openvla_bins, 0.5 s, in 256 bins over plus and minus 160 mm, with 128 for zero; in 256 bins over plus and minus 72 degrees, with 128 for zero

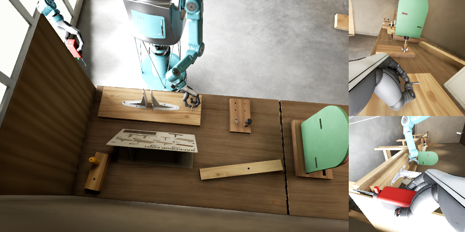R -533 -364 1220, -5 89 45, 100 8 -4, 36, tips 15 19 124, 21 70 125, 4 71 125. L 104 -46 1336, 3 95 30, -100 2 5, 0, tips 18 -36 106, 19 -55 108, 6 -44 66. Base. Camera 1294, 1 -33 -94

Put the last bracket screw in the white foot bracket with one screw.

128 128 128 128 128 128 56 128 128 128 128 128 128 128 128 128 113 117 124 138 146 136 0 128 128 128 128 128 128 128 128 128 128 128 128
